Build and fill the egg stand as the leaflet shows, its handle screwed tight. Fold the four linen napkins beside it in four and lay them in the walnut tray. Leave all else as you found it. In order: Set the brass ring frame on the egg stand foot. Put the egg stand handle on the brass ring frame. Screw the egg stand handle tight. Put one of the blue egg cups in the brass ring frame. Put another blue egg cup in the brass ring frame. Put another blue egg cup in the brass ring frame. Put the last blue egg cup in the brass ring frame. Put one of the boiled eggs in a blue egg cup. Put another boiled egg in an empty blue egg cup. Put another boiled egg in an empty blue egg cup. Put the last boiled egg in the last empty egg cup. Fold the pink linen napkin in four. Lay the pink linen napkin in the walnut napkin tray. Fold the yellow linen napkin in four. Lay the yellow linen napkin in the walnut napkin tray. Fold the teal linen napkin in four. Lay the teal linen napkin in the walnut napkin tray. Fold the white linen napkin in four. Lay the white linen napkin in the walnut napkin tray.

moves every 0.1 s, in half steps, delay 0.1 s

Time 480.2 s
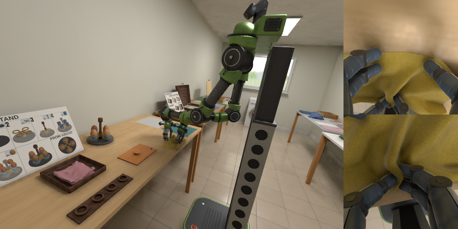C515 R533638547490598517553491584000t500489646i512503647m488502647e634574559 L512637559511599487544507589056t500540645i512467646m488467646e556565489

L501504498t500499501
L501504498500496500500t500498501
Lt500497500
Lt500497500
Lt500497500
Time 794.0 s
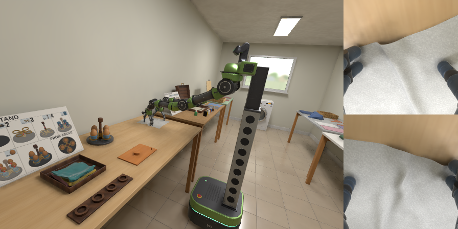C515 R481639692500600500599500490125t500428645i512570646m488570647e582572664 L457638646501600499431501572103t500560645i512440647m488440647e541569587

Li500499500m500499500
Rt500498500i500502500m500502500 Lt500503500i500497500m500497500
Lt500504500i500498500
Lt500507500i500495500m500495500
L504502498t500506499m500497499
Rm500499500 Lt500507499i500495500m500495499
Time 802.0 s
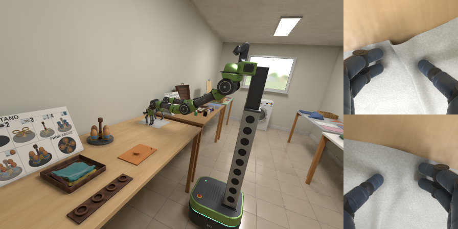C515 R482638692499600500600501494046t500468646i512531646m488531646e583574665 L461638644500600500431500572045t500532645i512469646m488469647e545576584

hold
hold
Rt500502499i500499500m500499500 Lt500498500i500502500m500502500
R504502498t500507498i500495499m500495499 Lt500491498i500507499m500508499
Rt500501500i500499500m500499500 L504502501t500482495i500514497m500514497
R502502497t500509498i500493499m500493499 Lt500476492i500519495m500519495
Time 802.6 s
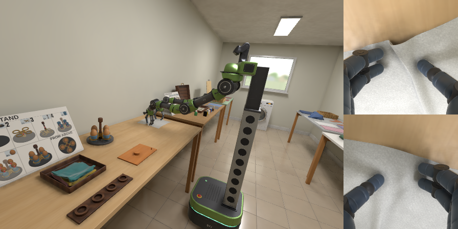C515 R482638692499600500600501494043t500470645i512530646m488530646e582573665 L461638644500600499431501572042t500530645i512470646m488471646e545576584

R502502497501500503500t500500501i500498501m500499501 Lt500483495i500515497
Rt500506499i500496500m500495500 Lt500494499i500507499m500507499
Rt500497501i500501501m500501501 L503498499t500503504i500501502m500501502
Lt500506505i500498503m500498503
Ri500501501 Lt500506504i500497502m500498502
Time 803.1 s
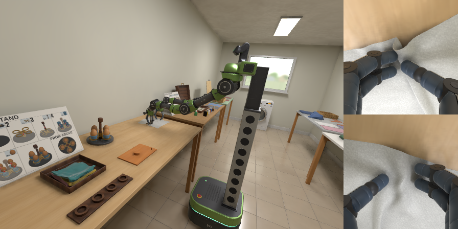C515 R482638692498600500600502494033t500475644i512526646m488526646e583574665 L461639645500600500431500572005t500510640i512487643m488488643e545576584

Ri500501501m500502501 Lt500503502i500498501
Rt500501500i500500501m500499500 Lt500503501i500498501m500498501
Rt500507498i500496499m500495499 Lt500506502i500495502m500494502
Rt500502500i500498500m500498500 L503500499t500511502i500491502m500490502
Rt500507499i500494499m500494499 Lt500511502i500490502m500490502
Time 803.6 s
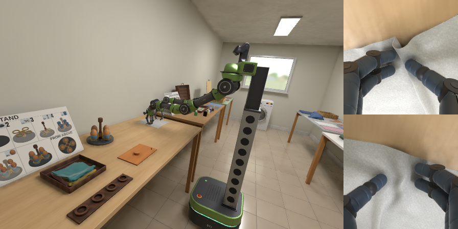C515 R482638692498600500600502494034t500474645i512526646m488525646e583574665 L461638645500600500431500572013t500515644i512485645m488485645e545576584

R502502497t500498501i500501501m500502501 Lt500510501i500490501m500490501
Lt500508501i500492501m500492501
Rt500496501m500504501 Li500493501
Ri500503501m500504501 Lm500495501
Rt500501500i500500501m500500501 Lt500498500i500501500m500501500
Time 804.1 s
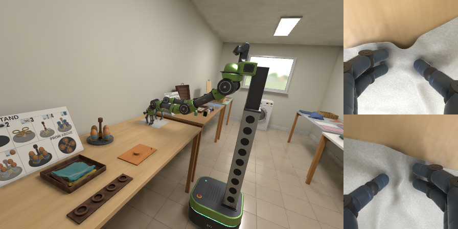C515 R482638692498600500600502494032t500475645i512524646m488524646e583574665 L461638645500600500431500572034t500527645i512475646m488475646e545576584

Rt500506499i500497500m500496500 Lt500491498i500507499m500507499
Rt500502500i500499500m500499500 L503504499t500484495i500513497m500512497
Rt500507498i500495499m500494499 Lt500483494i500514496m500514496
Rt500500501i500499500m500499500 Lt500486495i500513496m500513496
R502502497t500505498i500496499m500496499 Lt500495499i500506499m500506499
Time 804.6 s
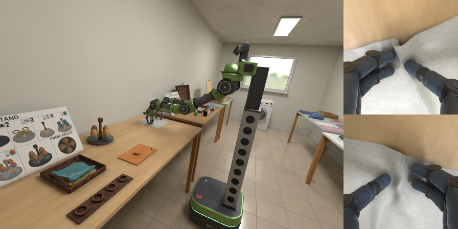C515 R482638692498600500600502494024t500479644i512521646m488520646e583574665 L461639645500600500431501572007t500511640i512487643m488487643e545576584

Rt500499501i500501501m500500501 L503496499t500501502i500501501m500501501
Rt500505499i500496500m500496500 Lt500504503i500498502m500498502
Rt500498501i500501501m500501501 L504496501t500507503i500495502m500495502
Rt500506498i500495499m500495499 Lt500509504i500492503m500492503
R502502497t500498501i500501501m500501501 Lt500509503i500492502m500492502
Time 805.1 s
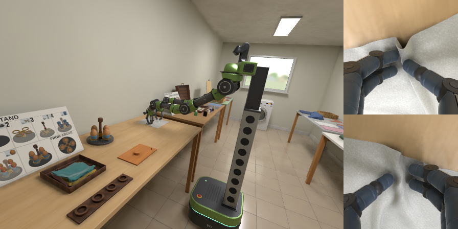C515 R482638692498600500600502494019t500481644i512518646m488518646e583574664 L461639645500600500431500572007t500513643i512488644m488488644e545576584

Rt500503500i500498500m500498500 Li500493502m500493502
Rt500496502i500502501m500503501 Lt500505502i500495502
Ri500502501m500503501 Li500496501m500496501
Rt500497501i500503502 Lt500504501m500497501
Rm500503502 Lt500503501i500497501m500499501
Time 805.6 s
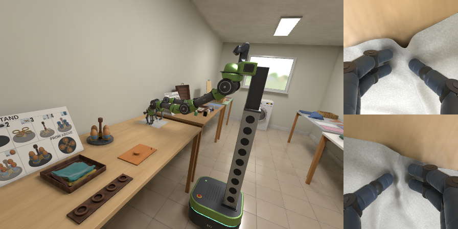C515 R482638691498600500600502494020t500480645i512518646m488518646e583574664 L461638645500600500431500572022t500520645i512481647m488480647e545576584

R504502498m500503501 Lm500501500
Ri500503501m500503501
Ri500503501
hold
Ri500504501 Li500499500
hold
R501504498m500503501
R498502499499500497500t500501500i500501501m500501501
R497502498t500504499i500498500m500497500 Lt500501500i500500501
R496504499t500503500i500497500 Li500501500
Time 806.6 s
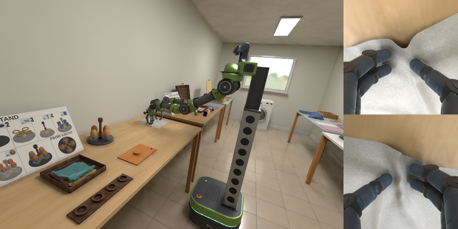C515 R481638691499600500600501494022t500480645i512519647m488520647e582573665 L461638645500600500431500572024t500521646i512480647m488481647e545576584

R494504498t500506498i500495498m500495498
R494502498t500502500i500497500m500497500
R494502498t500504499i500497499m500496499
R494500498t500510496i500492498m500491498 Lt500500501
R495500497t500519491i500485494m500485494
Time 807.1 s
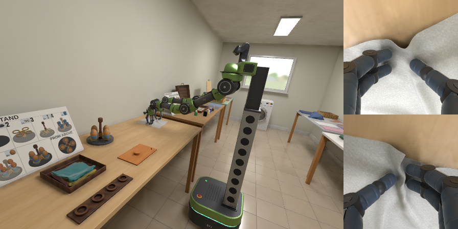C515 R479638692499600500600501494011t500486644i512514645m488514646e580569665 L461638645500600500431500572023t500521645i512480647m488481647e545576584

R495500497t500519490i500484494m500484493
R495498497t500514493i500487495m500487495
R496496499 Lt500501500
R496496499m500488495
Rt500513494m500488495
